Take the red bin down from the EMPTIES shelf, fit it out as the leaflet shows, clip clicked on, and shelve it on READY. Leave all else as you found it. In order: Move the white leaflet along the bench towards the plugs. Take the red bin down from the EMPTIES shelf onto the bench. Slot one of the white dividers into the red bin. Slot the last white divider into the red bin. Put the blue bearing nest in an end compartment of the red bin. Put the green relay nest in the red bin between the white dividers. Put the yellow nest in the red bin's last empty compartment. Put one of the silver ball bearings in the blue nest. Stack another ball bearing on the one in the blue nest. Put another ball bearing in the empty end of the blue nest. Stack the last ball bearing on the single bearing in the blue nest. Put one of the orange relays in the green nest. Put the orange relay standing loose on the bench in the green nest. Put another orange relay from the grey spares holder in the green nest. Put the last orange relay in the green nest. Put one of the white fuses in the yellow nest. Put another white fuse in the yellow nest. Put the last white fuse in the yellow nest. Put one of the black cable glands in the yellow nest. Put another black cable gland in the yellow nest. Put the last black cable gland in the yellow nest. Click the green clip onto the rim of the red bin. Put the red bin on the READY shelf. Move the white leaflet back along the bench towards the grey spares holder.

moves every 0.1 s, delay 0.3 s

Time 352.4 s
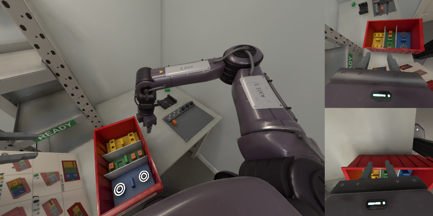C545 R481624336492600495553500415038e558536330 L404580289546577545546523414050e376551187 E476545

R547517537501498497500
R543518534501497497500
R537518529502497497500e505504499
R527516521
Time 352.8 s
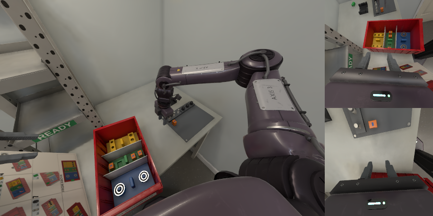C545 R502631353495600498556501417038e571539328 L404580289546577545546523414050e376551187 E476545

R516512512501499499500
R509508506501499499500
R504504502
R502502500501500499500
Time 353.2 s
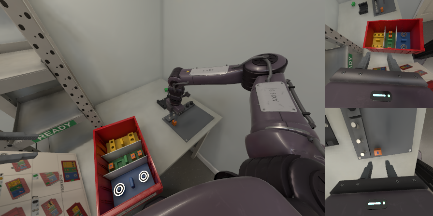C545 R518639366499600499559500419038e575541327 L404580289546577545546523414050e376551187 E476545

hold
hold
hold
hold
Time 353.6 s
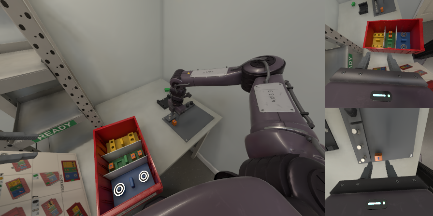C545 R520642368500600500560500420038e575542327 L404580289546577545546523414050e376551187 E476545

hold
R500499499
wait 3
R501512499500499500500
R501523500500497501500
R502525500
R502520500
